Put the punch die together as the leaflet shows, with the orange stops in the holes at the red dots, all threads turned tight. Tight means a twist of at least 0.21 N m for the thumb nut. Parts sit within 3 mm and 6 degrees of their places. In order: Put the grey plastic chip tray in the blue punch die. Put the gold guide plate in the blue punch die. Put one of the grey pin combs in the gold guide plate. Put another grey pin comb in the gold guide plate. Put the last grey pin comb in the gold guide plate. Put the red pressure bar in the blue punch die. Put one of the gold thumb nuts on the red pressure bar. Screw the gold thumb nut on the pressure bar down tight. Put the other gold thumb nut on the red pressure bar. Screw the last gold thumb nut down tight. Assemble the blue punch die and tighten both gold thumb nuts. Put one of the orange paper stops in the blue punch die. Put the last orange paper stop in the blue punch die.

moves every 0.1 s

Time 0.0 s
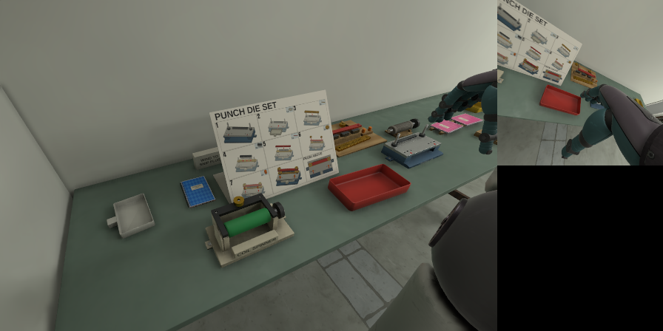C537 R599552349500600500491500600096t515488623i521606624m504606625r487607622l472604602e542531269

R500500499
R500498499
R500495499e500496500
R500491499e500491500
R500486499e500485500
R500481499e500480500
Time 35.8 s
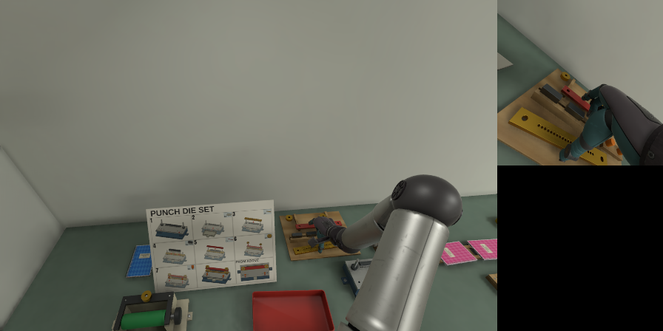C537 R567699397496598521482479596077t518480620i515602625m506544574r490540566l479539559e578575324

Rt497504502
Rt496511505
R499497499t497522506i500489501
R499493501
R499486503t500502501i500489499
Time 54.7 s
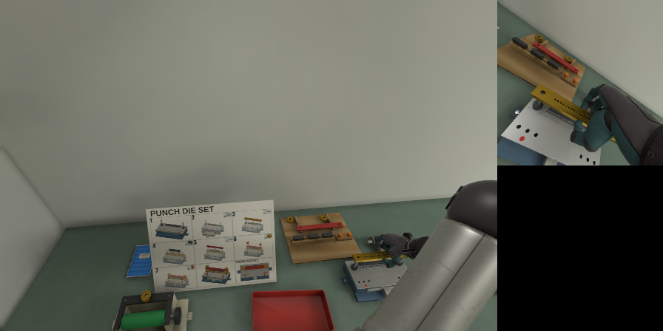C537 R614684363491600499491500600011t517530607i518566608m506545563r490543555l478542551e585561305

R501501498
R501500499501499500500
R500498501
R499497501501500500500
R498498501500501500500
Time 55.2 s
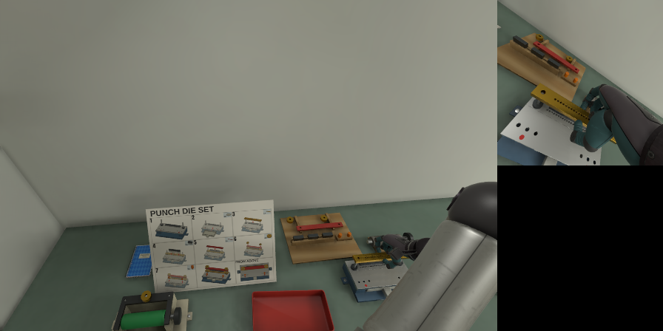C537 R614685363491600499491500600011t517529607i518566608m506545563r490543555l478542551e586562305

R497498501t502511495
R497499500500500500500
R499499499
R499500499
hold
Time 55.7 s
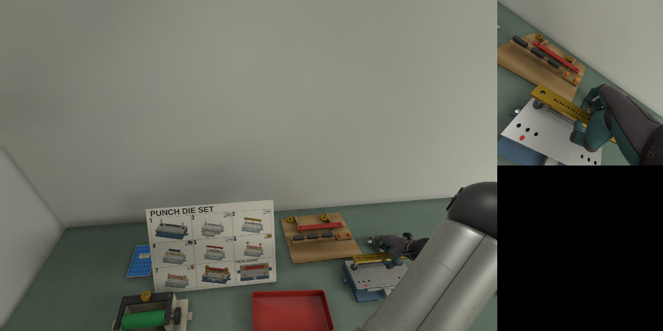C537 R614686363491600499491500600011t518529607i518566608m506545563r490543555l478542551e586562305

hold
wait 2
R499500499
R499502500500500499500
R499502500
R499502500
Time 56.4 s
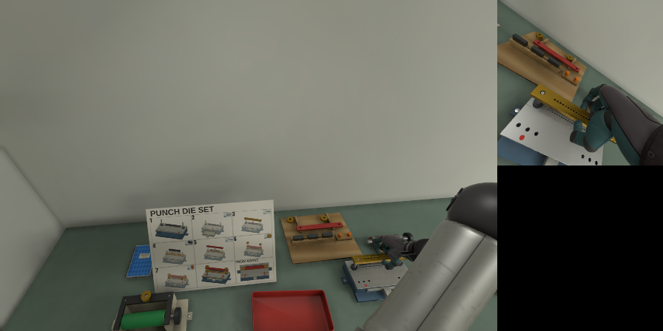C537 R614687363491600499491500600011t518529607i518566608m506545563r490543555l478542551e586563305

R499501500
R499501501
hold
R498500500
R498500499
R498501498
R499501498
R500501498
hold
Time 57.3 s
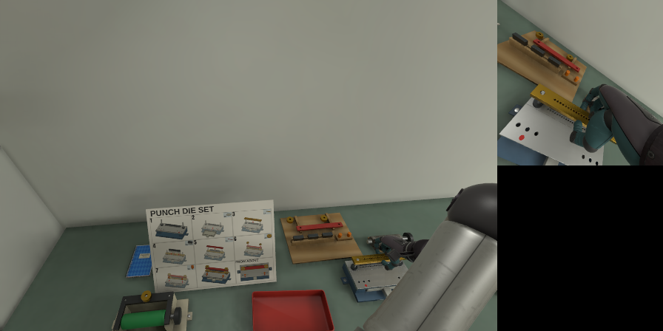C537 R614687363492600499491500600011t518529607i518565608m506545563r490543555l478542551e586563305

R501502500
R500502500
R499502501
R498502501
R497502500
R497502499
R498502498
R499503498
R499503499
hold
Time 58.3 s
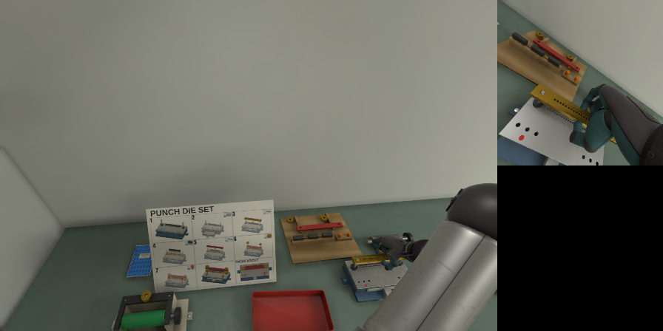C537 R614688364492600499491500600011t518528606i518565607m506545563r490543555l478542551e587564306

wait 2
R498502499500500499500
R498501499
R499501498500500499500
hold
R500501498500501500500e504501497
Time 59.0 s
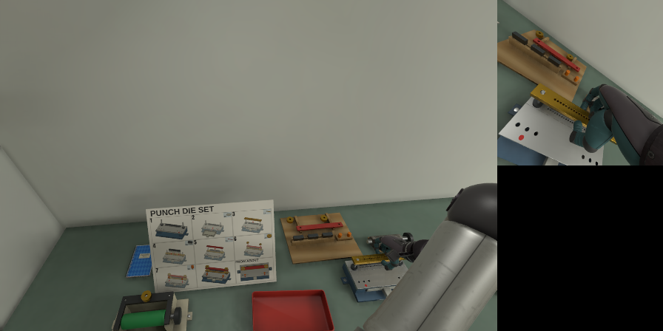C537 R614688363493600500491500600011t518528606i518565607m506545563r490543555l478542551e586563305

R501501499500502500500
R501501500500501500500
hold
R499502501500499500500
R498502501
R498502500500500500500
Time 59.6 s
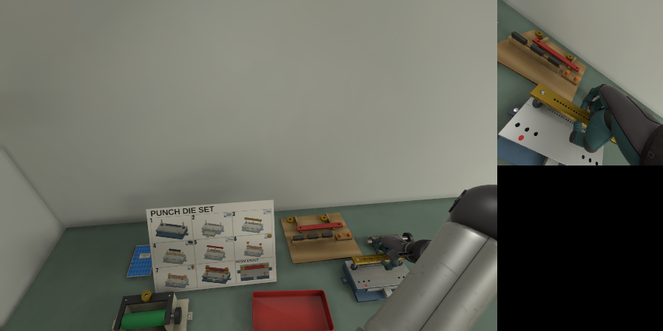C537 R614688364493600500491500600011t518528606i518565607m506545563r490543555l478542551e587563305

R497502498500502500500
R498502497500501500500
R499502497
R501502498499498500500
hold
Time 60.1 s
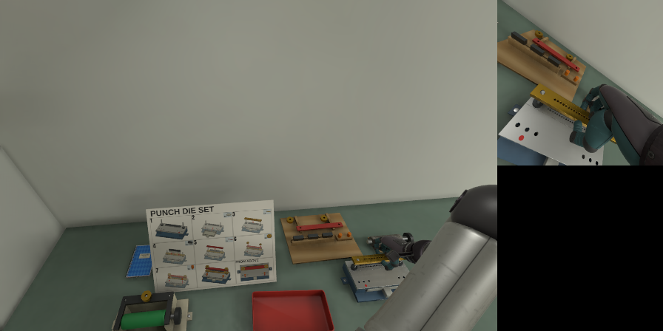C537 R614688363493600500491500600011t518528606i518565607m506545563r490543555l478542551e587563305

R501503500
R501503501500502500500
R499503501
R498503501
R498502500500500500500
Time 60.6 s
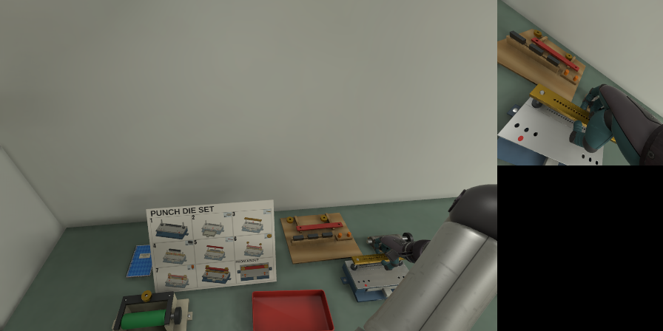C537 R614688364493600500492500600011t518528606i518565607m506545563r490543555l478542551e587563305

R498502499
R499502499500499500500
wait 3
R499501498500500499500
R499500498500500498500
hold
R500501499500501499500
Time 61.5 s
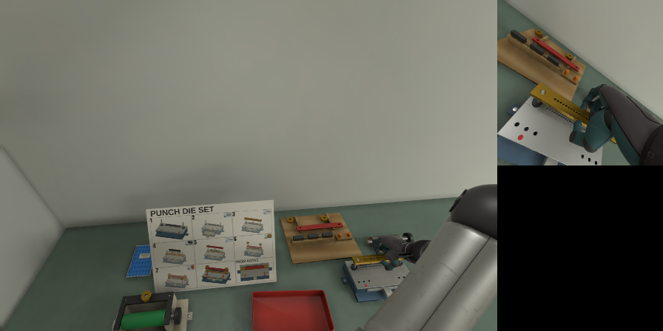C537 R614688363494600500491500600011t518529606i518565607m506545563r490543555l478542551e587563304

R499501500
R498501501500502500500
R497501500500501500500
R497501499500499500500
R497501498
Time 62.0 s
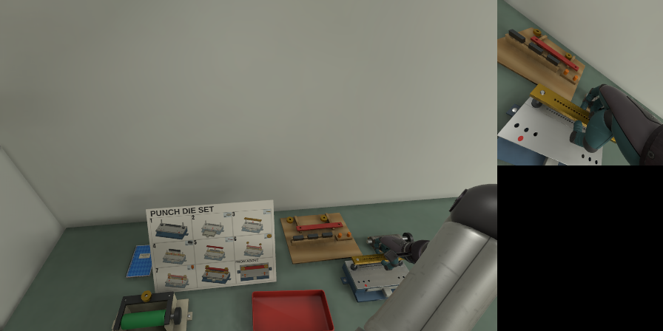C537 R614688363495600500493500600011t518528606i518565607m506545563r490543555l478542551e587563305

R498501497
R500502497500501500500
R501502498
R501500500
R501498501
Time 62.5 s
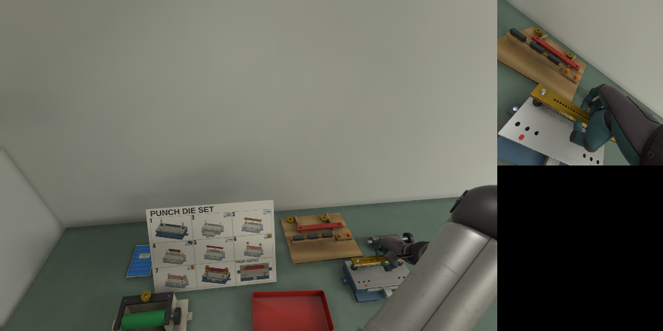C537 R614689363494600500493500600011t518529607i518566608m506545563r490543555l478542551e587563304

R500497502500499500500
R499498502
R497498501
R496498500500501499500
R497498498
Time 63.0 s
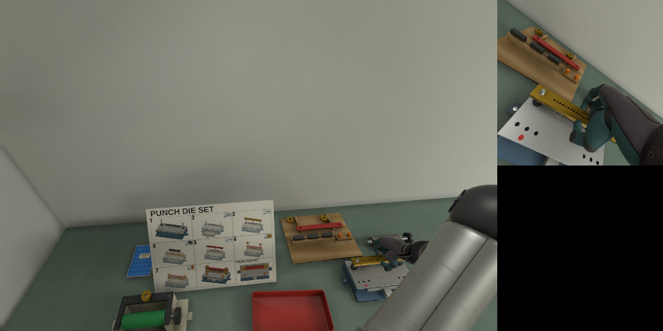C537 R614689363495600500492500600011t518529607i518565608m506545563r490543555l478542551e587564305

R498498497500501500500
R499498498
R499498499
R499498500500499500500
hold
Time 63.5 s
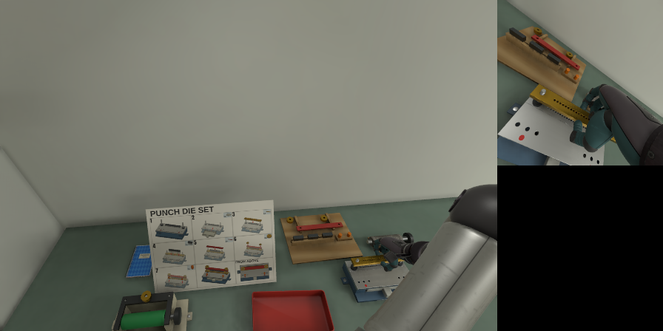C537 R614689363495600499493500600011t518529607i518565608m506545563r490543555l478542551e587563305

hold
hold
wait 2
R499499500500500502500
R499501499500500503500
R499503500
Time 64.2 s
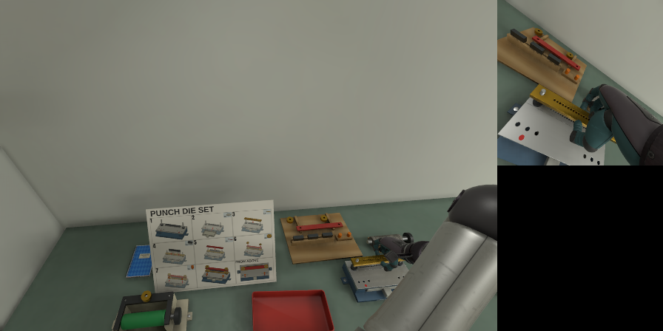C537 R614689363493600499492500600011t518529607i518565608m506545563r490543555l478542551e587564305

R499504500
R499504500
R499505500
R499505500
R499506500
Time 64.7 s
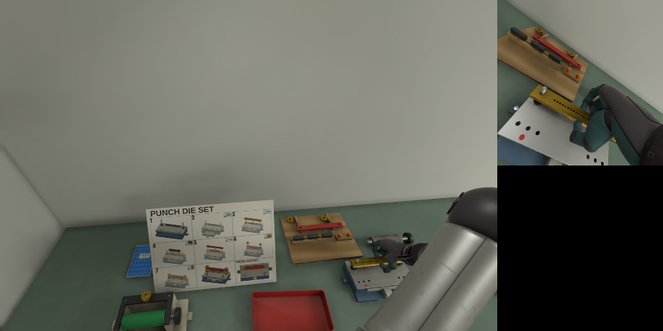C537 R614692363492600499492500600011t518529607i518565608m506545563r490543555l478542551e589566306

R499505499e506506499
R499505499
R499505499
R499505500
hold
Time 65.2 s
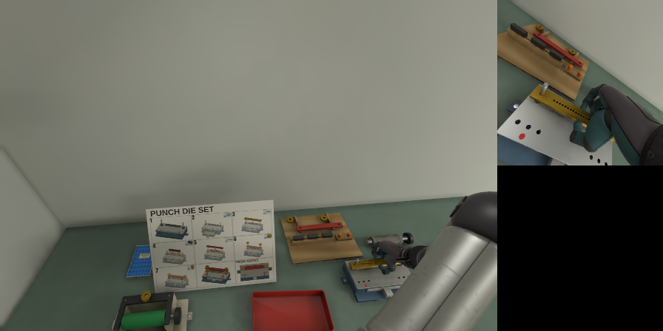C537 R614695363492600499492500600011t518529607i518565608m506545563r490543555l478542551e591568306

hold
hold
Ri501491495
Rt501506498i501496498
Rt500499500i501500500
Rt500497500i500502500
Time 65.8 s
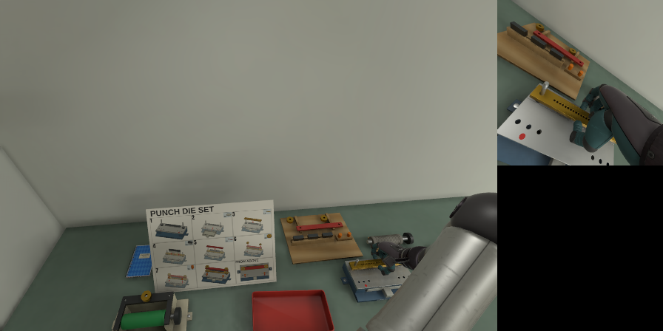C537 R614696363492600499492500600012t518528607i518565608m506545563r490543555l478542551e591569306

Rt499495500i499505500
Rt499493500i499507500m500499503r500498502l500499502
R499498498t499494500m500499507r500499504l500499503
R500492498t499497499m500498507r500498507l501498506
R500485498t499500499m500499507l501499504
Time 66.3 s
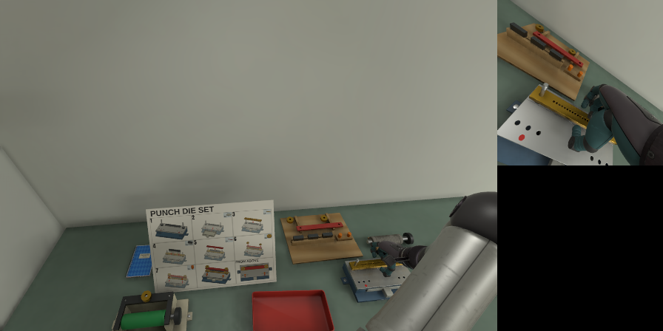C537 R614695363492600499492500600023t517520607i517573608m506543569r490542559l478540554e590568306

R499479499m500500505r500500504l500500503
R499475498r500500502l500500502
R499469499m500501502r500500502
R499463499i499500499
R499461499r500500502l501500501e481478491
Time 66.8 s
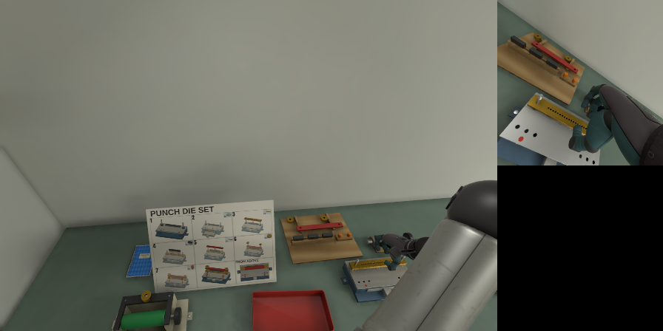C537 R614683363492600499492500600022t516521606i517573608m506544574r490541564l478540558e584560304

R499463499r500499501
R500471498r500499501
R499480499r500499501l500499501
R499489499
hold
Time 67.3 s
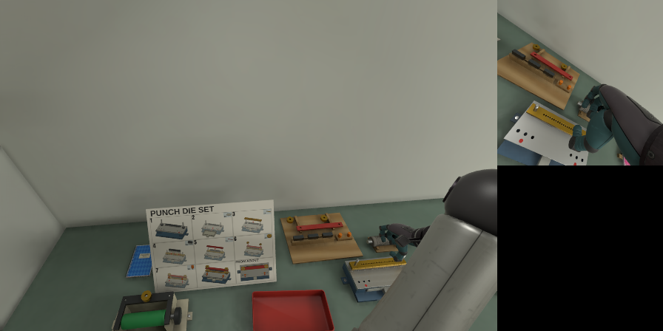C537 R614671363492600499492500600022t516521606i517573607m506544574r490540566l478539559e578554302

hold
hold
hold
Rt501499504i500503506m500500504
Rt502490513i501513515m499505523
Rt502478517i503525517m498528544
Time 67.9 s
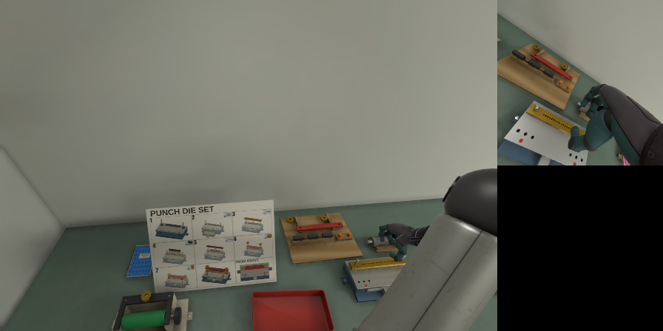C537 R614671363492600499492500600032t518516615i516582619m506544588r490540566l478539560e578554302

Rt500472513i504528510m499552545
Rt499478505i505516503m500552528
Rt497488500i505506500m503538508
Rt498495499i504502500m502518500
Rt498497499
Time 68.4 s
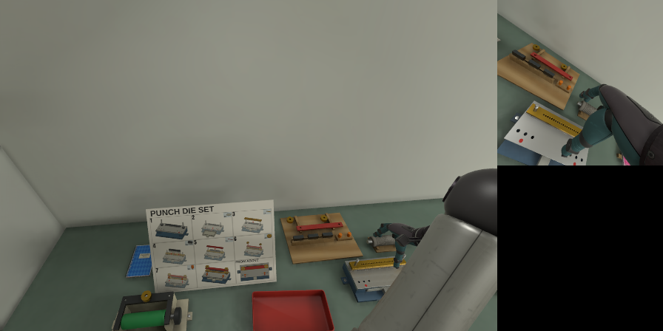C537 R614671363492600499492500600096t516489623i524604625m506604625r490540566l478539560e578554302

Rt499503501i501498501m500498500
R494499501t500512501i500486501m500488500
R487499505t500512501
R475499510t500512500m500489500
R465499515500499499500t500510500i500492499m500488500
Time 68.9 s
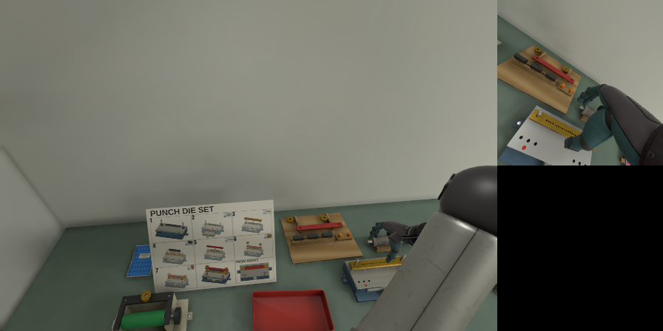C537 R609671366492600499492500600074t515502624i524591626m506592625r490540566l478539560e576553302

R453499520500499498500t500512500i500490500m500488500
R444499524t500513500i500489500m500488500e480490504
R438499526500499498500t500511500i500488500m500488500e479491504
R435499527501499497500t500510500i500488500m500488500
R434499528t500509500i500489500m500489500
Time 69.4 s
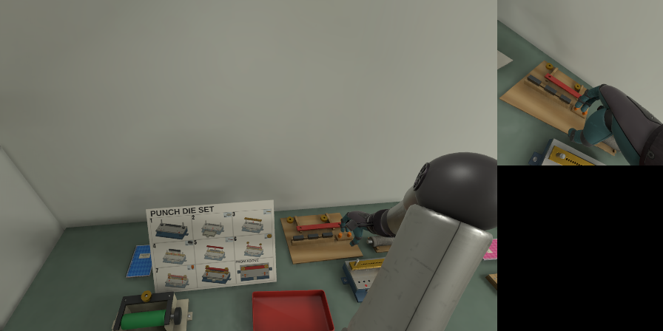C537 R584671377495600499491500600038t515519625i524573626m506572626r490540566l478539560e567549304

R434499528501499497500t500509500i500494500m500494500
R434500528t500503500i500496500m500497500
R435503527500499498500t500503500m500499500e482503515
R446508523500499498500t500503499i500497499m500497499r500500499e494508515
R461512517t500502500i500500499m500499500r500501500
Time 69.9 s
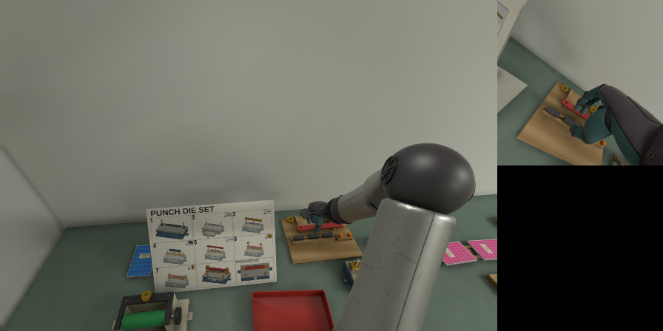C537 R557673389499600499489500599025t515526624i524566625m506567625r490540566l478539560e559549310

R473515510e507513514
R479515508i500501500
R483519507
R489526505501500499500r500499500
R496529502
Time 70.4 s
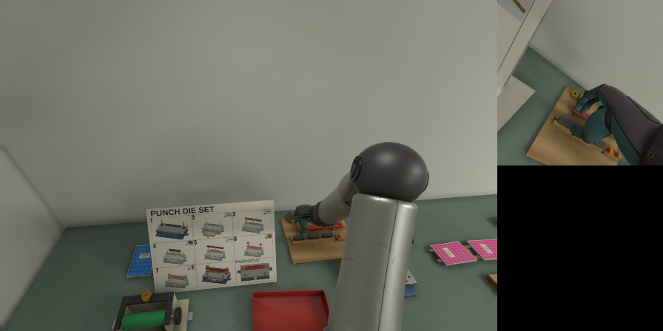C537 R549683393499600499489501599026t515526625i524567625m506567625r490540566l478539560e552555319

R500524501
R502515500
R501507499
R500502499
hold
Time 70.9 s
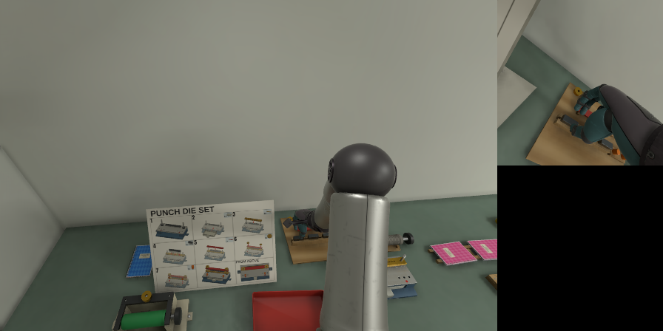C537 R549688393500600500489500599026t515526625i524567625m506567625r490540566l478539560e546559325

hold
hold
R501505499
R501512499
R500518499
R500519499t500506500i500497501m500495500
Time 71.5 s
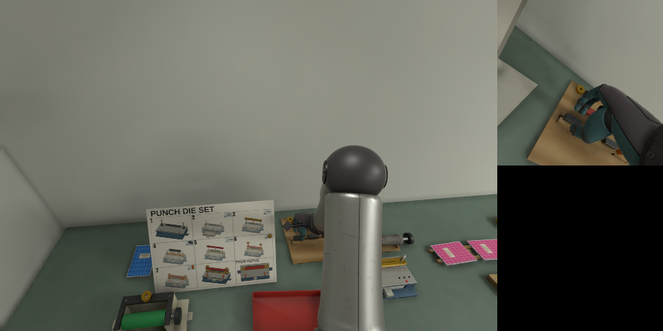C537 R549693393500600500489500599025t515526625i524567625m506567626r490540566l478539560e544561328

R500516499
R500512499t500506500i500496500m500494500
R500507499t500505500i500493500m500494500
Rt500505500m500494500
Rt500501500i500494500m500494500
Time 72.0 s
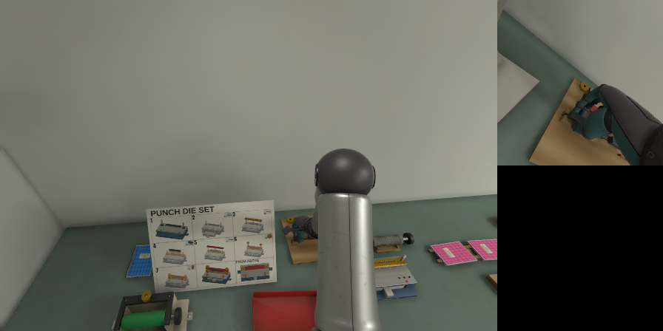C537 R549697393500600500489500599011t515533625i524560626m506559626r490540566l478539560e542565331

Rt500500499i500493499m500500499
Rt500507498i499496499m500497498
Rt501517495i499495498m499494497r500501498l501501498
Rt502524492i498492497m499490496r500500497
Rt503524491i498491496l501501497
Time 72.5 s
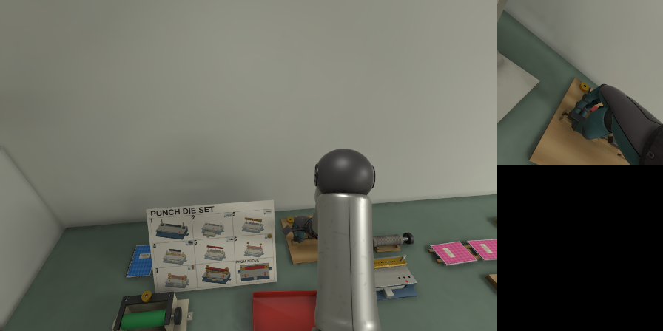C537 R549697393500600500489500599009t515534625i524558626m506558626r490540564l479540558e542565331

Rt503522492i498490496m500489495r500500497
R501496499r500500497l500500498
R501488499t502521492r500500497l500500498
R500480499r500500497l500500498
R500473499
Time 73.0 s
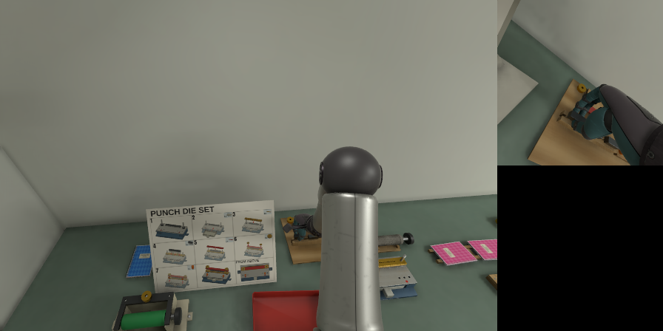C537 R549693393500600500489500599008t515534625i524558626m507558626r490540560l479540554e543563329

R501465499r500501497l500501498
R502456499
R509455496e541475462
R521463492r500501498l500501498e540481465
R531472489e520485474
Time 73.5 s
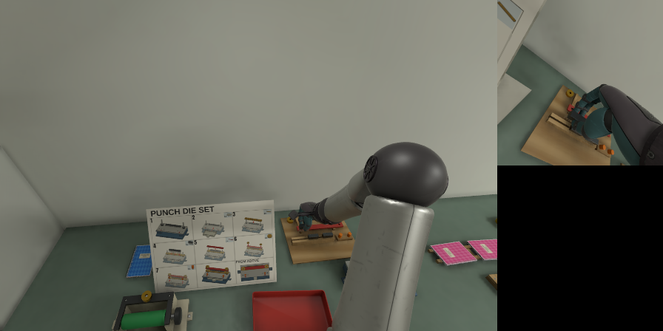C537 R554676392500600500489500599008t515534625i524558626m507558626r490541557l478541552e555552315

R538480485
R548487480r499501499
R560492475
R567497472
R570498472500501500500
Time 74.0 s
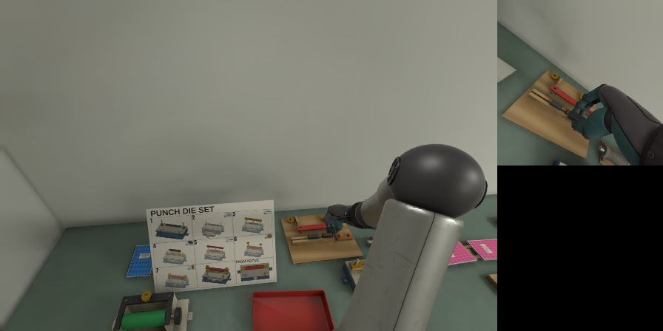C537 R578671382500600500489500599008t515535625i524558626m507558626r490542556l478542551e560549308

R569500472e525505492
R569499473e526507493
R569500472e527510494
R568501473e527512496
R566503473e528515497
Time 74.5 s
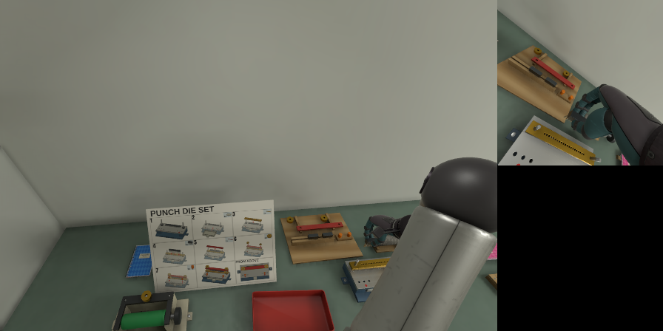C537 R608671371500600500490500599008t515535625i524558626m507558626r490542556l478542551e571552305

R560507476e529517499
R546515482500501500500e527519501
R530521488e524519502
R514521493
R505516497500500499500
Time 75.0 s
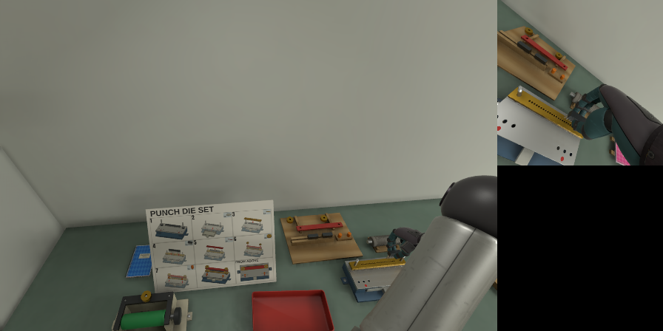C537 R624679364499600500491500600008t515535625i524558626m507558626r490542556l478542551e582560306

R500508498
R499503499
hold
hold
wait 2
R498501499500501500500t503521492m498489495r500501500
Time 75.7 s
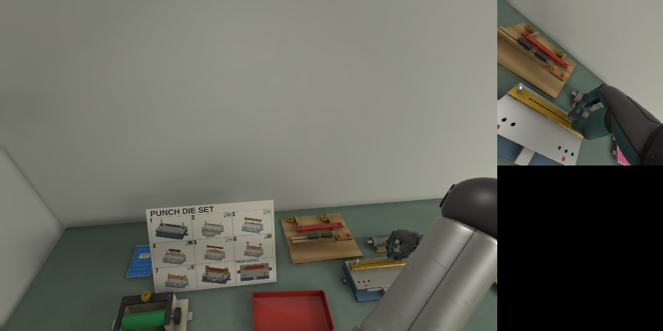C537 R624681364500600500491500600008t515535625i524558626m507558626r490542556l478542551e584561306

R498502499
R498504499
R498503499
R499503498
R499503499
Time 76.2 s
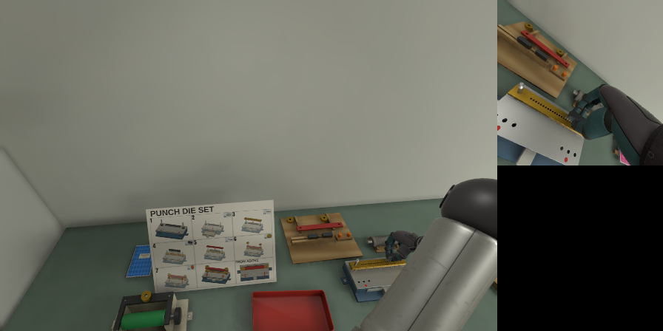C537 R624683364500600500492500600008t516534625i524558626m506558626r490543556l478542551e584562307

hold
R500501500
R499500500
R498500499
R498499498
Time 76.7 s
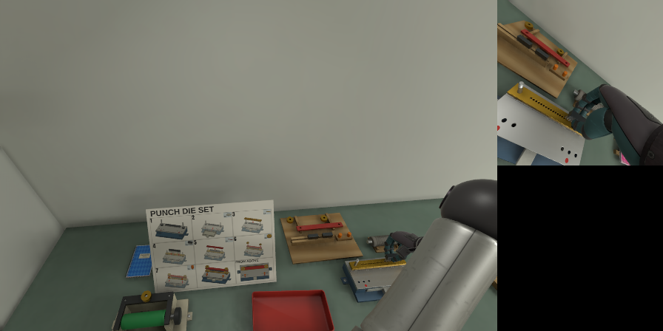C537 R624684365500600500491500600008t516534625i524558626m506558626r490543556l478542551e584563307

R499499497
R500499497
R501499498
R501500499
R501500500
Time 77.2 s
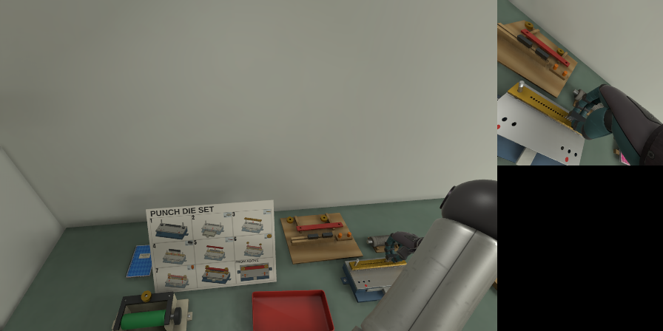C537 R624684364500600500491500600008t516535625i524558626m506558626r490543556l478542551e585563307

hold
R499500500
R498500499
R498501498
R499502498
